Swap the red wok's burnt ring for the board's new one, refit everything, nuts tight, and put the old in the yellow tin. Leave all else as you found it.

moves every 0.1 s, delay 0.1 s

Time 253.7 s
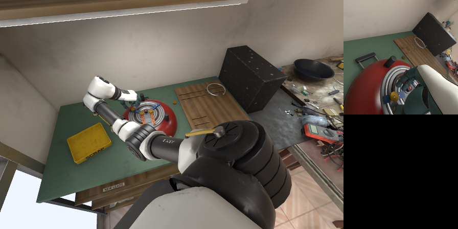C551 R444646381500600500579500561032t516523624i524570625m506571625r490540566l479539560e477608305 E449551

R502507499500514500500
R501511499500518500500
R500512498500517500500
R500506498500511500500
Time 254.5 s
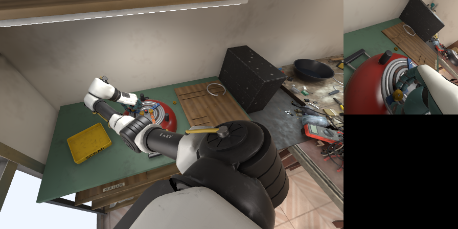C551 R445651381500600499592501539032t516523624i524570625m506571625r490540566l479539560e474601309 E449551

R500498499t499510500i500489500m501489500
hold
R500498499501499500500t500501500i500500499m500500499
Rt501504498i499503499m499499498r500500499l500501499
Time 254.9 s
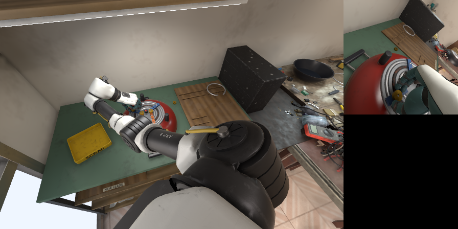C551 R445651381500600499592500539022t515527625i524562626m507567626r490540566l479539560e473601309 E449551

R499499498500498500500t501506498i499502499r500500498l501501498
R500498498500497500500t501511498i499494500m500493499r500500497l501500497
R501498498500492500500t501511498i500494500m500492499r500500497l500500497
R501498499500485500500t501512497i500494499m500491498
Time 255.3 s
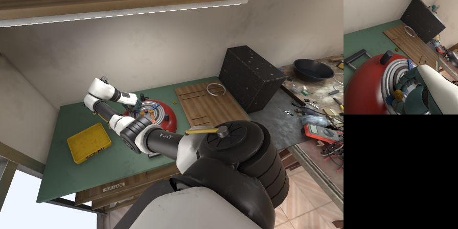C551 R445651381500600500590500543021t515529624i523563625m506568625r490540563l479539557e475603308 E449551

R500499499500471500500t501513496r500501498l500501498
R500499499500458500500t501515496i499494498m500494498
R501498498500449501500t500515496i499493498m500495498r500501498
R501498499500446501500t499515496m500494498
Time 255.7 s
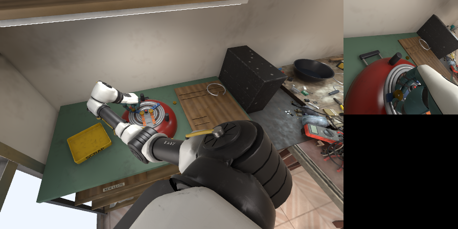C551 R445651381500600499563501578016t517531624i524562625m506563624r490541561l478540555e484615301 E449551

R501498499501445500500t499516495i499492498l500500499
R501498499501445500500t498517494i498491497m500493498
R501498500501445500500t498518494i498491497r500501499
R500498500500445500500t498519493i498490496m500492497l500501499
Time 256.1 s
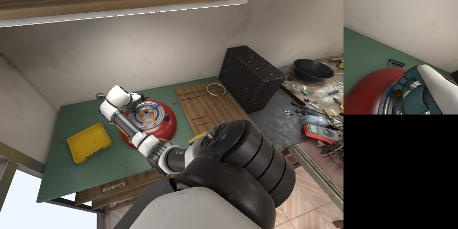C551 R445651381500600499501501600016t517531624i524562625m506562625r490541560l478540554e496623298 E449551

R500498500500445500500t499521493r500500499
R500499500500445501500
R500498500500445501500t499523491i498489496m500491496r500500499l501500499
R500498500499445500500
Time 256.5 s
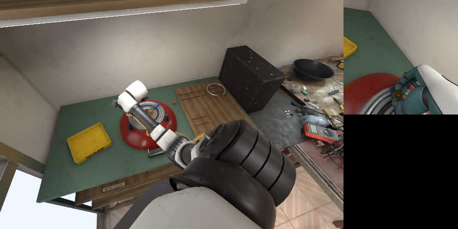C551 R444651381501600501425500566015t517531624i524562625m506562625r490542559l478541553e514623309 E449551

R500498500499445500500t499525490i498488496m500490496r499501498
R500498500499445500500
R500498500499445501500t499527489i498487495m500489495l500500499
R500498500499446501500
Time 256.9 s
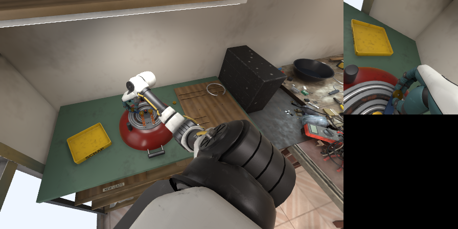C551 R444651381501600501400501495015t517532624i524562625m506562625r490543557l479541552e512613322 E449551

R499498500499453500500
R499498499499462500500
R499498499499477500500
hold
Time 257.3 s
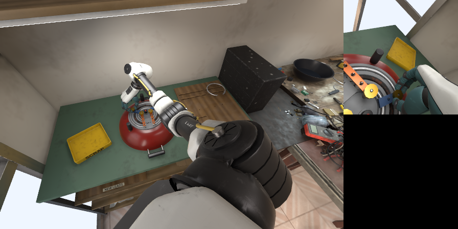C551 R445651381500600501421500439015t516532624i524561625m506563625r489543557l478541551e499600329 E449551

hold
R499498499500500500500
hold
hold
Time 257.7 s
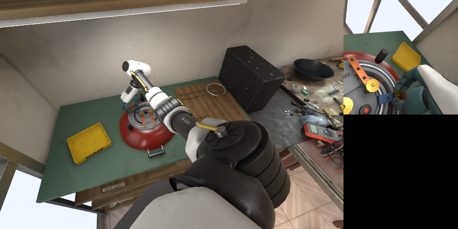C551 R444651381499600501423500436015t516532624i524562625m506563625r489543557l478541551e498600330 E449551

R499497499500504499500t499515495i498492498m500493498
R499496499500510499500t500501500i500499500m500499500
R499496499500524500500t500498500i500502500m500502500
R499496499499537500500t500496500i500503500m500504500
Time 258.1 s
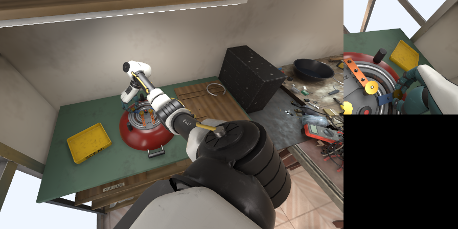C551 R445651381500600501415501448019t517530624i525564625m506563625r489543557l478541551e503604328 E449551

R500495498499546500500i500503500m500505500
R500495497500551500500i500502500m500502500
R500496497500555500500t500498500r500499501l500499501
R499496497500556501500t499498500i499501500m500501500r500498504l500499504
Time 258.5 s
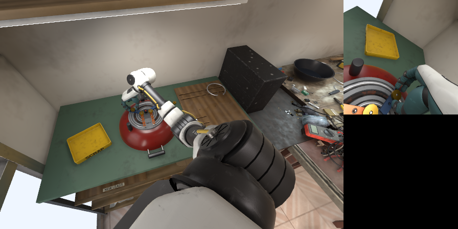C551 R444650381501600500401501514025t516527624i525566625m506567625r490542557l478541552e516616318 E449551

R499497498500556501500i499501500m500501500r500499504l500499503
R499498499501556500500i500501500l501498503
R500498500500556499500i500501500r500500502l501499504
R500499499500557499500r500500502l501500504
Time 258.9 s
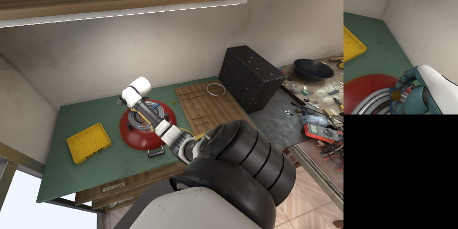C551 R444649381500600499440500580027t515526624i524568625m506568625r490541561l478539556e509624304 E449551

R500499499500556499500r500500502
R499500498500556499500r500500502
R499501499500557499500r500500502
R499501499500557499500r500500502l500500501
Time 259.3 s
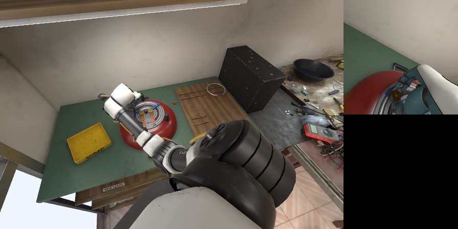C551 R445650381499600500513501599027t515526624i524568625m506568625r490541564l479539559e493622298 E449551

R499501499500557498500
R499500498499556499500r500499501
R500499498500551499500
R501499498500543499500
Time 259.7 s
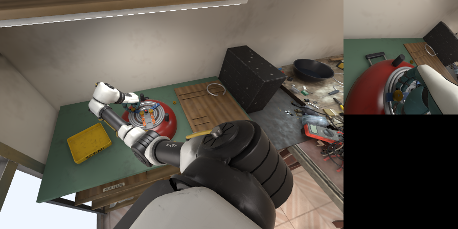C551 R445651381499600500578501562027t515526624i524568625m506568625r490540566l478539560e478609305 E449551

R501499498500529499500
R501498498500515500500
hold
hold
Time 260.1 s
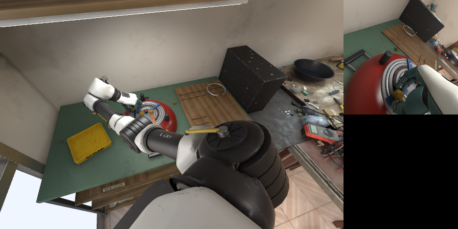C551 R445651381500600500592500539027t515526624i524568625m506568625r490540566l478539560e474601309 E449551

hold
Rt500504500i500495500m500496500
R500498499500499500500
Rt500504500i500495500m500501500
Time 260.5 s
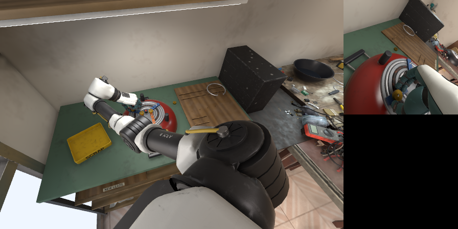C551 R445651381500600500592500539023t515528624i524564625m506568626r490540566l478539560e473601309 E449551

R500499499500499500500t500499500m500499500
R500499499500498500500t500505499m500497499l501500499
R500498499500497500500t501509498i499497499m500495499r500501498l501500497
R500498498500492500500t501510497i499496498m500494498r500500497
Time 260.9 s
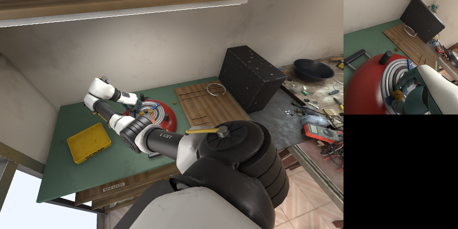C551 R445651381500600499591500542021t515529624i524563625m506567625r490540565l479539559e474602309 E449551

R500498498500485500500t501511497i499495498m500493498r500500497l500500497
R501499498500470501500t501512497i499494498m500494498r500500497
R501498499501456501500t500510497m500497499r500500497l501501498
R501498498501447500500r500500497l501501498
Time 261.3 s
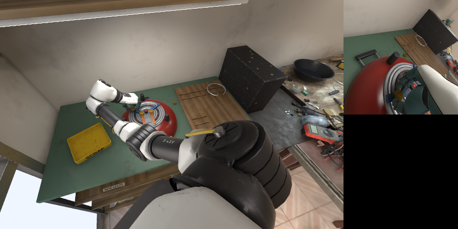C551 R445651381499600499568501573017t516531624i524563625m506563624r490540561l479540555e481612302 E449551

R501498499501445500500t500511497i499493498m500497499r500501497l501501498
R501498499500445500500t500513497i499492498m500496499l500500498
R501498499500445500500t500514496i499491498m500495499r500501498l500500498
R501498499500446500500t499515496r500501498
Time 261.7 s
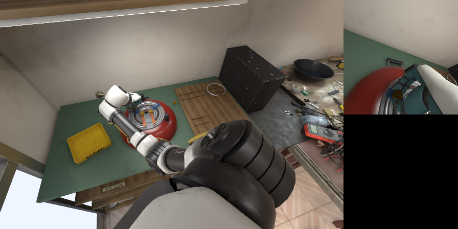C551 R445651381500600499498501600016t517531624i524562625m506562624r490541558l479540553e496623298 E449551

R500498500500446500500i498491497m500494498l500501499
R500499500500445500500t499515495r500501499l500501499
R500499499500444501500
R501498499500444501500
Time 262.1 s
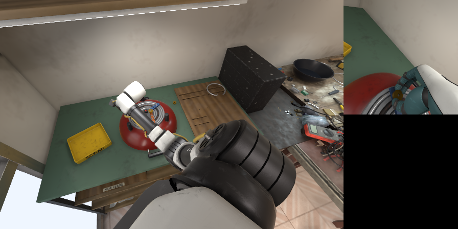C551 R444651381501600500430500571016t517531624i524562625m506562624r490542557l478541551e511624306 E449551

R501499499499445501500
R500499500499446500500
R500498500499446500500
R500498499499445500500
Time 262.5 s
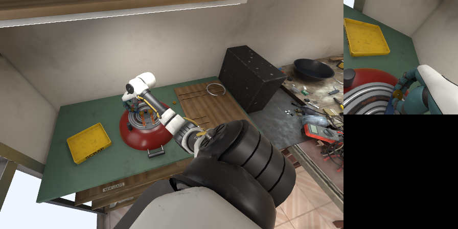C551 R444651381501600501400501503016t516531624i524562625m506562624r490542557l478541551e515615319 E449551

R500498500499446500500
R500498499499454500500t498515495r499501499
R500498499499463500500
R500498499499478500500
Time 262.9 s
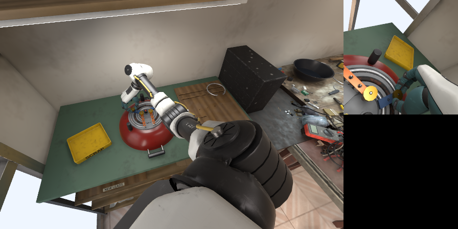C551 R445651381500600501419501442016t517531624i524562625m506562624r490543556l478541551e501602328 E449551

hold
hold
Rt497514496
hold
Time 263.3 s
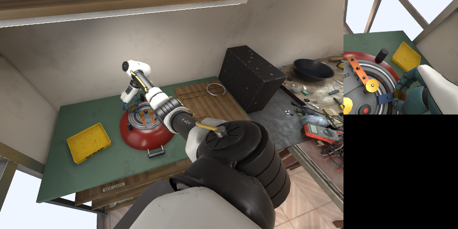C551 R445651381500600501423500436016t516531624i524562625m506562624r489543556l478541551e499600329 E449551

R500498499499502500500t499507498i499495499m500497499
R500497499499506500500t501500500i500501500m500499500
R500496499500517500500t500498500i500502500m500502500
R500496499500531499500t500497500i500504500m500504500
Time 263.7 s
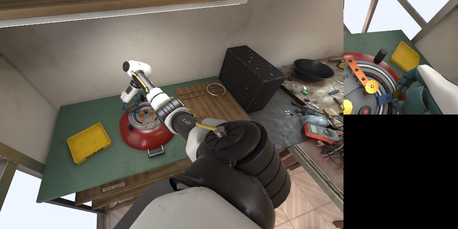C551 R445651381500600501417500444020t517529624i524565625m506563625r489543556l478541551e502603328 E449551

R501496498499541500500
R501495497500548500500
R500495497500553500500t500499500i500501500m500501500r500499502l500499502
R499496497500555501500t499499500i500501500m500501500r500500504l500499503
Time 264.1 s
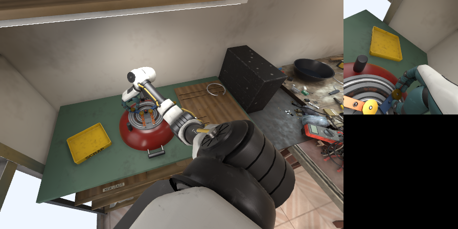C551 R445650381501600500400501505025t516527624i524567625m506567625r490543556l478541552e515615319 E449551

R498496498500555501500t499498500m500502500r500499503
R499497499500556500500r500498506l501499505
R499498499500556500500
R499499499501556499500r500499505l501499504
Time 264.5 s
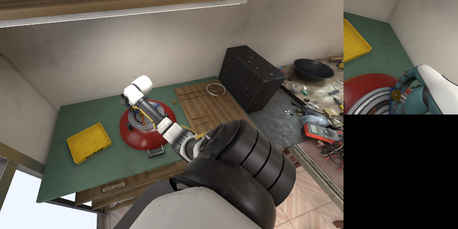C551 R445649381499600499432500573028t515526624i524568625m506568625r490540563l478539557e512624306 E449551

R499499499500556499500
R499499499500557499500
R499500499500557499500l500500501
R499501498500556499500
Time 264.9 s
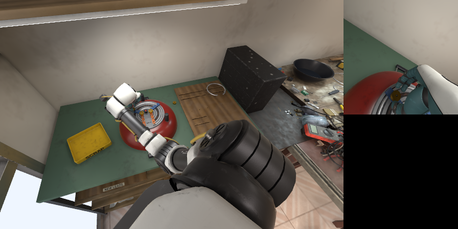C551 R445649381499600500504500600028t515525624i524568625m506569625r490540566l479539559e495623298 E449551

R499500499500556499500
R500500499499556499500
R500500499499554499500
R500500498500547499500
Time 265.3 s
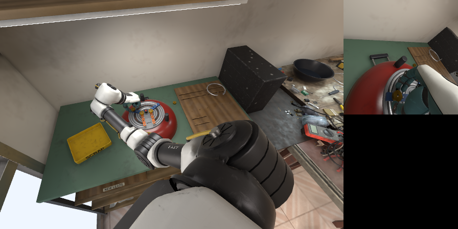C551 R445651381499600499573501569028t515525624i524568625m506569625r490540566l478539560e480611304 E449551

R500499498500538499500
R501498497500522499500
R501497498
R501498498500501500500
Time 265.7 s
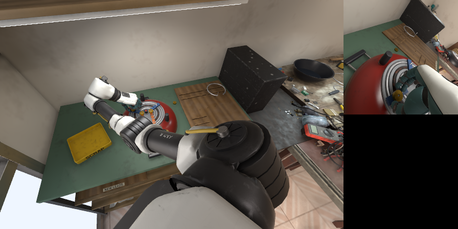C551 R445651381500600500592500539028t515525624i524568625m506569625r490540566l478539560e474601309 E449551

hold
hold
Rt500504500i500495500m500496500
hold
R500498499500499500500i500494500m500496501
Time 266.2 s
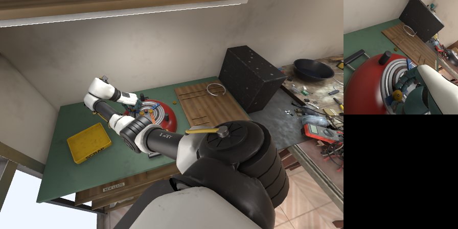C551 R445651381500600500592500539024t515527624i524565626m506566625r490540566l478539560e474601309 E449551

Rt500498500i500495500m500496500
R500499498500498500500m500495500
R500499498500497500500t500505499i499498499m500499499
R500498498500492500500t501511498i499496498m500498498r500500498l501500498
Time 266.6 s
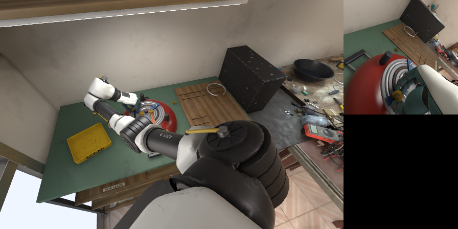C551 R445651381500600500591500541020t515526624i524561626m506562625r490540566l478539560e474602309 E449551

R500498498500485500500t501513497i499494498m500497498r500500497
R500498498500470500500i499493498m500496498l501501497
R500498499500455501500t500512497i499492498m500495499r500500497
R501498499500448501500r500500497l501500497
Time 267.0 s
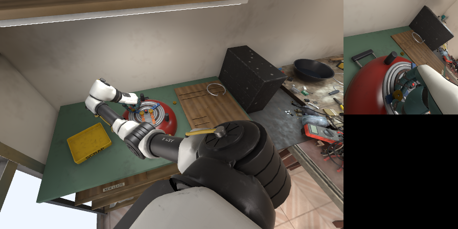C551 R445651381500600499574500567017t516529624i524562626m506562624r490540563l479540557e481612302 E449551

R501498498501446500500t500512497i498491497m500495498l500500498
R500499498501445500500t501515496i498491497m500495498r500501497l500500498
R500499499501445500500t501516495i498490496m500494497l500500498
R500498499500445500500m500494498r500501497l500501498
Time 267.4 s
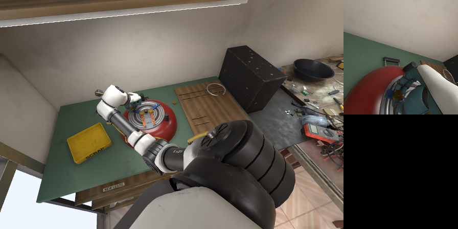C551 R445651381500600500508500600017t516529624i524562626m506561624r490541559l479540554e496623298 E449551

R500498498500445500500l500501498
R500498499500445500500r500501498
R500498499500445500500
R500498499499445500500t500515496r500501499l500501499
